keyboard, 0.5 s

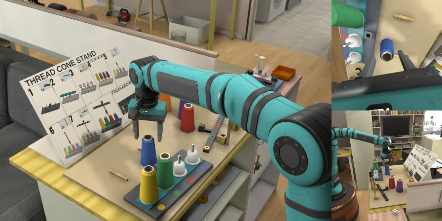R -53 697 956, 0 100 0, -98 0 18, 63. Camera 820, 0 53 85, 100 0 0

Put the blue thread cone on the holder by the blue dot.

> f14
